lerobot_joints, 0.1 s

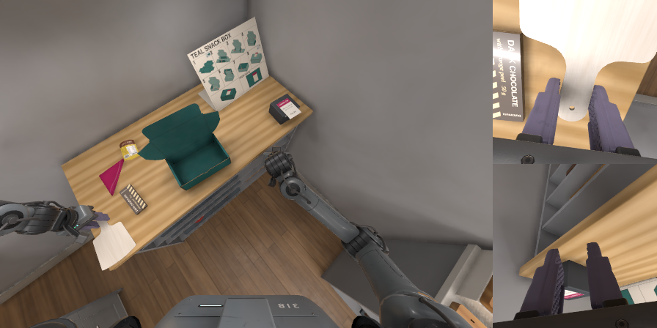R joints 19 23 -48 112 19 -91 31, 512 -125 125, 54 -12 -83, 4 99 -12, 26. L joints 41 104 -77 112 -53 -3 141, 241 569 100, 1 1 -100, -67 74 0, 31. Torso joints 529. Base. Head 0 69. Camera 216 0 776, 36 0 -93, 0 -100 0
{"right_j1.pos": 19.2, "right_j2.pos": 23.2, "right_j3.pos": -47.9, "right_j4.pos": 111.7, "right_j5.pos": 18.8, "right_j6.pos": -90.9, "right_j7.pos": 31.1, "right_grip.pos": 28, "left_j1.pos": 41.2, "left_j2.pos": 104.0, "left_j3.pos": -77.1, "left_j4.pos": 112.3, "left_j5.pos": -53.3, "left_j6.pos": -3.4, "left_j7.pos": 140.8, "left_grip.pos": 33, "t1.pos": 529.4, "forward.pos": 0.0, "left.pos": 0.0, "turn_left.pos": 0.0, "pan.pos": -0.1, "tilt.pos": 68.7}

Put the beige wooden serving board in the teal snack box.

{"right_j1.pos": 19.2, "right_j2.pos": 23.3, "right_j3.pos": -47.8, "right_j4.pos": 111.7, "right_j5.pos": 18.8, "right_j6.pos": -90.9, "right_j7.pos": 31.0, "right_grip.pos": 28, "left_j1.pos": 42.6, "left_j2.pos": 101.9, "left_j3.pos": -71.2, "left_j4.pos": 115.5, "left_j5.pos": -61.0, "left_j6.pos": -3.8, "left_j7.pos": 139.5, "left_grip.pos": 0, "t1.pos": 529.1, "forward.pos": 0.1, "left.pos": 0.0, "turn_left.pos": 0.0, "pan.pos": -0.1, "tilt.pos": 68.7}
